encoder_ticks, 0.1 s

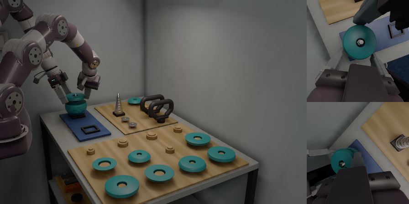R joints -37 44 8 81 40 34 -51, 455 210 117, 4 49 -87, 84 -49 -23, 0. L joints 24 -1 35 124 67 21 -116, 367 247 109, 34 -20 -92, -49 -87 1, 83. Torso joints 678. Base. Camera 16 -1146 579, 48 81 -33, 86 -51 1
1627,2544,2137,2964,2507,2437,1466,0,2320,2038,2446,3453,2808,2282,725,83,678,0,0,2048

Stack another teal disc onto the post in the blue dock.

1625,2556,2153,2961,2538,2424,1436,0,2314,2021,2523,3410,2876,2270,658,79,678,0,0,2048
